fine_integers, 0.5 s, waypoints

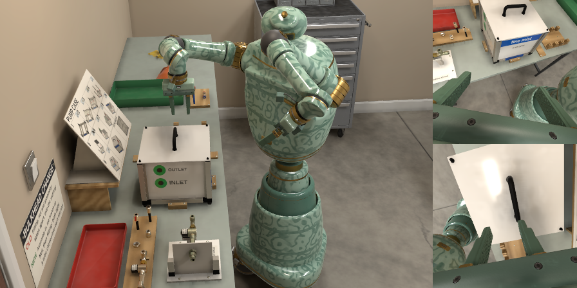R 509 -98 322, -1 1 -100, 77 -64 -1, 44. L 415 265 341, 24 -67 -71, -94 -34 1, 110. Base. Camera 1475 1251 1187, -55 -65 -52, -75 66 -3
50893,-9786,32242,-28338,-13360,67,4419,41461,26533,34088,20956,-14581,8560,11000,0,0,0

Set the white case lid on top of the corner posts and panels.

done
